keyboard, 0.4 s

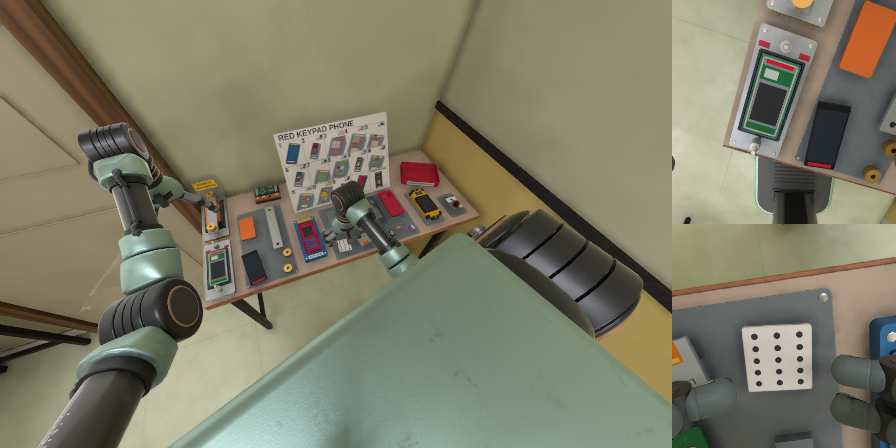R 28 692 403, -1 100 0, -97 -1 -25, 49, tips 0 -34 131, 12 32 131, -12 32 131. L -400 490 346, 0 100 0, 82 0 57, 126, tips 0 75 145, 12 -74 147, -12 -74 147. Base. Head -35 55. Camera 735, 0 82 57, 100 0 0

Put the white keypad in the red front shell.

R> d2 f8 s1 x1 thumb 0 1 0
